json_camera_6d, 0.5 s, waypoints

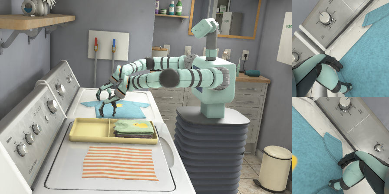R -260 16 1932, -8 96 26, -98 -2 -21, 44, tips 13 11 105, 18 68 106, 4 68 105. L -202 93 1661, -7 96 26, 98 2 21, 44, tips 13 -11 105, 18 -68 106, 4 -68 105. Base. Camera 529, 8 -96 -26
{"right": {"position": [-0.260, 0.016, 1.932], "rotation": [0.196, 0.266, -0.944, -0.977, -0.024, -0.210], "gripper": 0.044, "thumb": [0.013, 0.011, 0.105], "index": [0.018, 0.068, 0.106], "middle": [0.004, 0.068, 0.105]}, "left": {"position": [-0.202, 0.093, 1.661], "rotation": [-0.198, -0.266, 0.943, 0.977, 0.020, 0.211], "gripper": 0.044, "thumb": [0.013, -0.011, 0.105], "index": [0.018, -0.068, 0.106], "middle": [0.004, -0.068, 0.105]}, "base": [0.000, 0.000, 0.000]}

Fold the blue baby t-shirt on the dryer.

{"right": {"position": [-0.260, 0.018, 1.933], "rotation": [0.196, 0.266, -0.944, -0.977, -0.024, -0.210], "gripper": 0.041, "thumb": [0.013, 0.013, 0.105], "index": [0.018, 0.066, 0.106], "middle": [0.004, 0.066, 0.105]}, "left": {"position": [-0.202, 0.096, 1.661], "rotation": [-0.199, -0.266, 0.943, 0.977, 0.019, 0.211], "gripper": 0.042, "thumb": [0.013, -0.012, 0.105], "index": [0.018, -0.066, 0.105], "middle": [0.004, -0.066, 0.105]}, "base": [0.000, 0.000, 0.000]}
